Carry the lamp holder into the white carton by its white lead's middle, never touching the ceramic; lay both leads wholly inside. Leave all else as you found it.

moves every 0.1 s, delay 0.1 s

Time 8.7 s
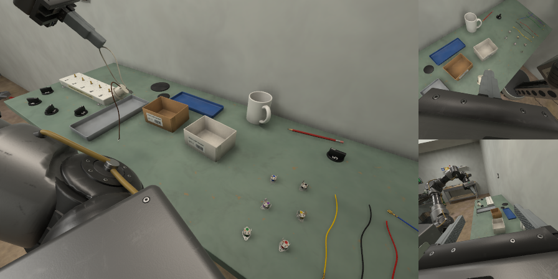C540 R562509309424507565564496576110e624556233 L444530368567574500499500400000e388499303

L545486517500507498500
L544492518500507498500
L546497518500508498500
L547500518500508498500
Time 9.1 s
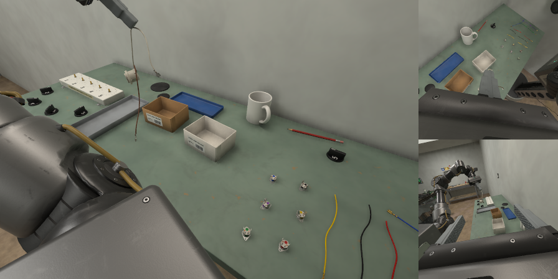C540 R562509309424507565564496576110e624556233 L462523375568573492488499401000e396496317

L547501518500507498500
L545501517500506498500
L539501515500506498500
L533500513501505499500
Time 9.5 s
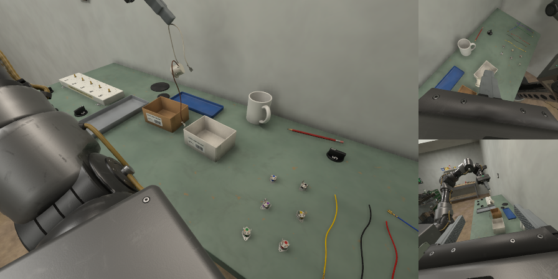C540 R562509309424507565564496576110e624556233 L481523382568572484478499403000e406495331

L526500510501504499500
L519500507
L510500504500501499500
L504500503
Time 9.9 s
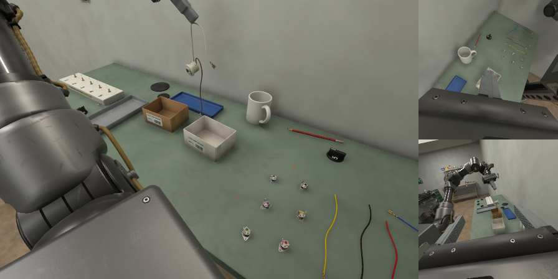C540 R562509309424507565564496576110e624556233 L492524386567571480472500404000e414494338

L501500501
hold
hold
hold
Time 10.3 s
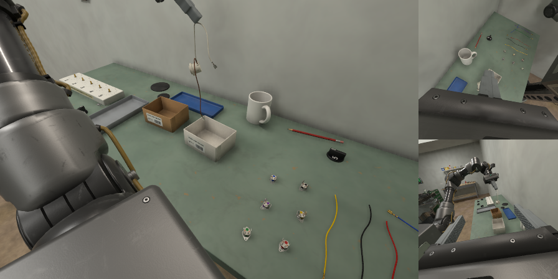C540 R562509309424507564564496576110e624556233 L494524387568571480471500404000e415494339

hold
hold
hold
hold
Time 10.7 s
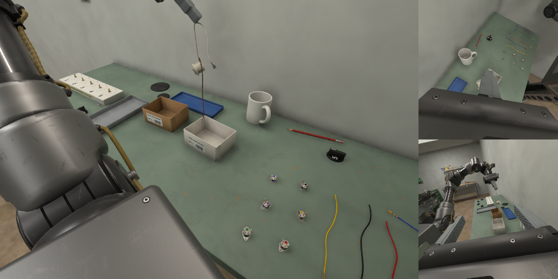C540 R562509309424507564564496576110e624556233 L493524387568571480471500404000e415494339

hold
hold
hold
hold
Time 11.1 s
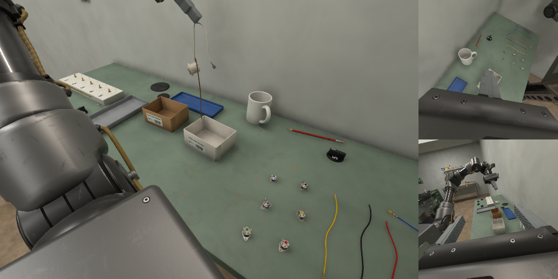C540 R562509309424507564564496576110e624556233 L493524387568571480471500404000e415494339

hold
hold
hold
hold
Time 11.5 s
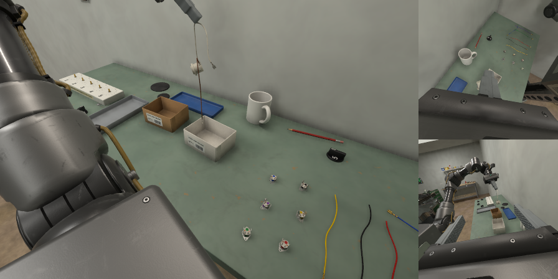C540 R562509309424507564564496576110e624556233 L493524387568571480471500404000e415494339

hold
hold
hold
hold
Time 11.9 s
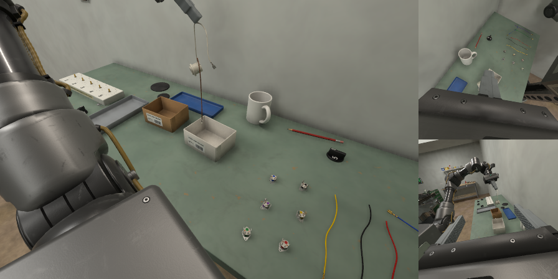C540 R562509309424507564564496576110e624556233 L493524387568571480471500404000e415494339

hold
hold
hold
hold
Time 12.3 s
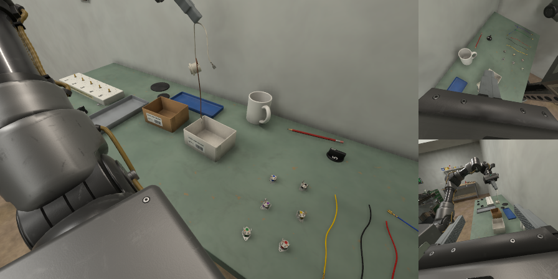C540 R562509309424507564564496576110e624556233 L493524387568571480471500404000e415494339

hold
hold
hold
hold
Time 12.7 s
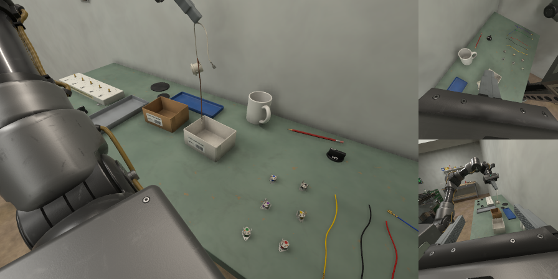C540 R562509309424507564564496576110e624556233 L493524387568571480471500404000e415494339

hold
hold
hold
hold
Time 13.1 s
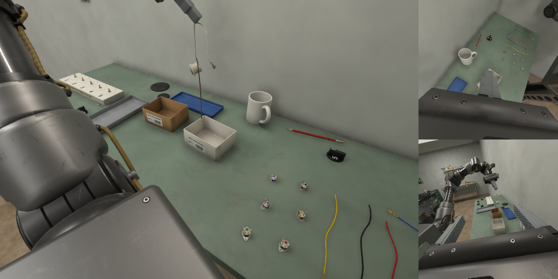C540 R562509309424507564564496576110e624556233 L493524387568571480471500404000e415494339

hold
hold
hold
hold
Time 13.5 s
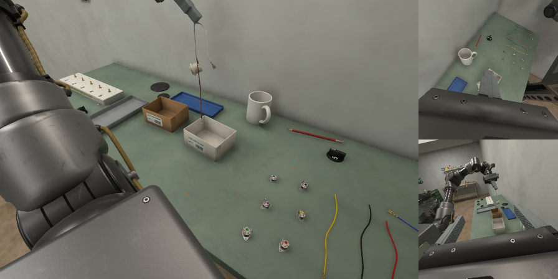C540 R562509309424507564564496576110e624556233 L493524387568571480471500404000e415494339

hold
hold
hold
hold
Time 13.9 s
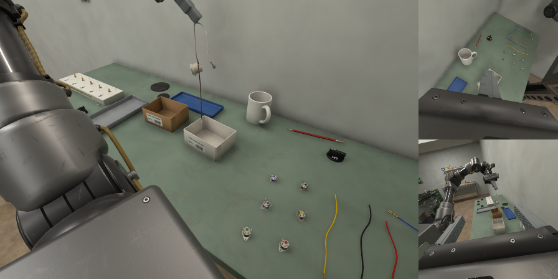C540 R562509309424507564564496576110e624556233 L493524387568571480471500404000e415494339

hold
hold
hold
hold
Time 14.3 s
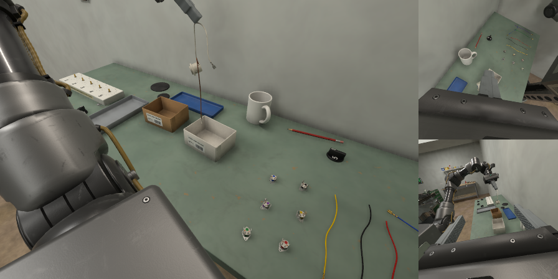C540 R562509309424507564564496576110e624556233 L493524387568571480471500404000e415494339

hold
hold
L502503501
L503507502
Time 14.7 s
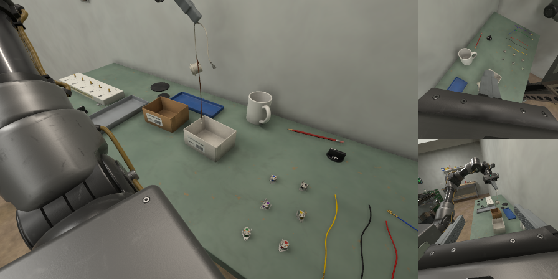C540 R562509309424507564564496576110e624556233 L493524387568571480471500404000e415494339

L504513506
L504519509
L502525512
L501528513
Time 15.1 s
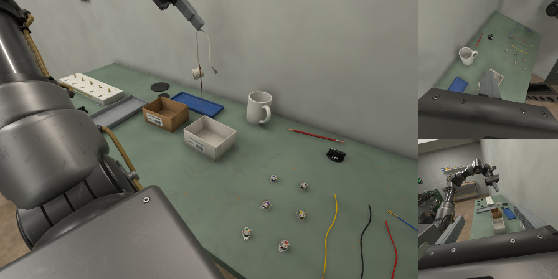C540 R562509309424507564564496576110e624556233 L495529389568571480471500404000e415497342

L500526508
L500523500
L501517489
L503513480
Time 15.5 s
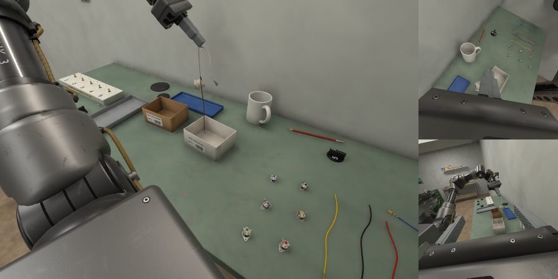C540 R562509309424507564564496576110e624556233 L495540393568571479471500404000e413502345

L505514475
L506518474
L506523477e484528505
L505527480e486529506
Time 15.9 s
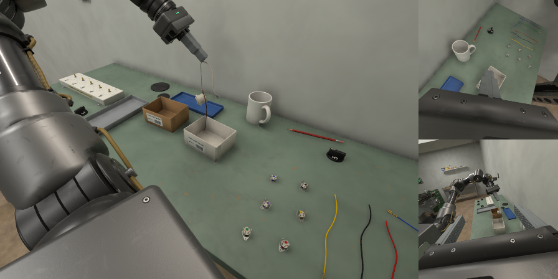C540 R562509309424507564564496576110e624556233 L497547384568571480472500404000e406510345

L502529485
L500528490
L498528495
L496528501
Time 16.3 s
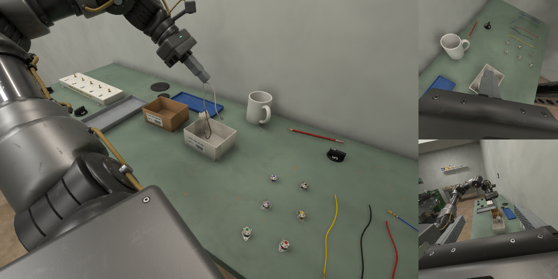C540 R562509309424507564564496576110e624556233 L498558377568571480472500404000e401521348

L494527504
L493527504
L493524501500499500500
L492522497500497501500
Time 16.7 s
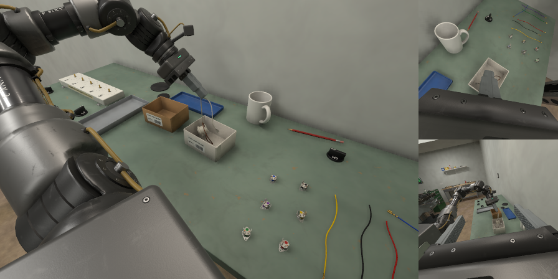C540 R562509309424507564564496576110e624556233 L496570378568570480471500404000e399527348

L490518490501495502500
L489516485501493503500
L490514482501492503500
L493514482500492503500
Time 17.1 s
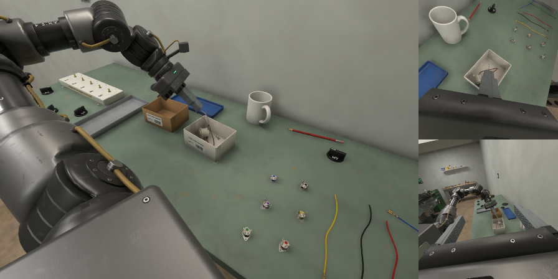C540 R562509309424507564564496576110e624556233 L493578375568572485478500403000e394528344

L500514486500493505500
L507515490501494506500
L514517494501494507500
L519518497500494508500
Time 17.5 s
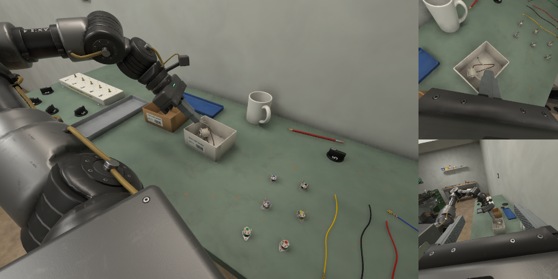C540 R562509309424507564564496576110e624556233 L492584369564576492488500401000e393528341

L522518499500494509500
L522517499501495508500e529532537
L516513500501496506500e524537531
L509508500500497504500e519533522
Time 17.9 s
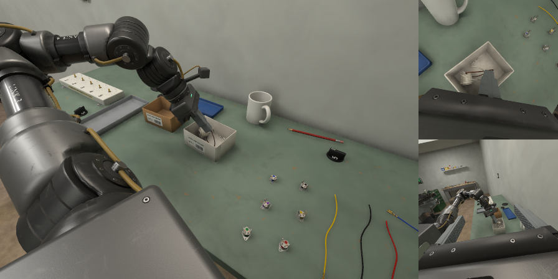C540 R562509309424507565564496576110e624556233 L501592368555583497496499400000e402536354

L505506500500498503500e517528516
L502506501500497502500e508510507
L502506502500497502500e502487500
L505505500501498503500e505472500
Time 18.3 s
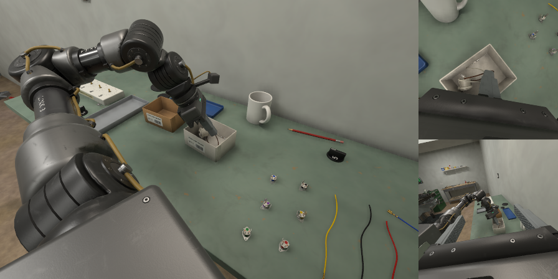C540 R562509309424507564564496576110e624556233 L503595368551586500501499400000e408546361

L510509499501498504500
L513515501500497506500
L511518503499496507500
L508517503499496506500
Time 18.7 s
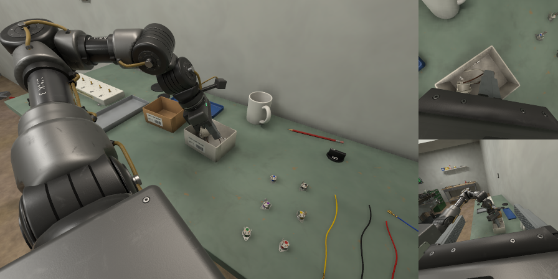C540 R562509309424507564564496576110e624557233 L507599369546589502504500400000e414531362

L505513503500496504500
L502509502
L501505501500499501500
hold
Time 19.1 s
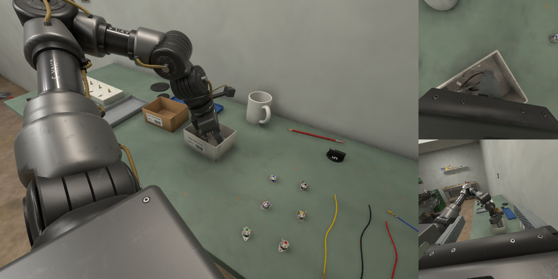C540 R562510309424507564564496576110e624557233 L509605370540592504509500400000e423523364

hold
L500500500500500500510
hold
hold
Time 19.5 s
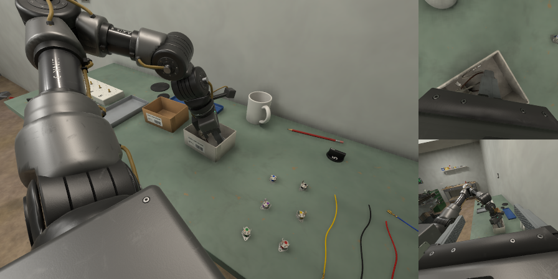C540 R562510309424507564564496576110e624557233 L509606370539592504510500400002e424522364

hold
hold
L499497499
L499493499
